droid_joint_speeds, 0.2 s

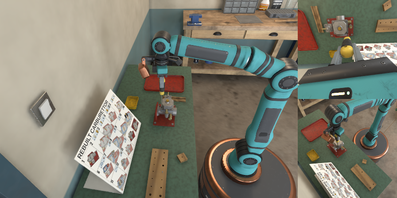R joints -12 -2 84 0 98 -14, 615 121 290, 0 0 -100, -44 90 0, 31. Camera 338 846 871, 33 -67 -66, -91 -41 -4

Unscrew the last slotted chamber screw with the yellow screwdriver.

[0.01, -0.01, 0.02, 0.02, -0.03, 1.80, 0.80]
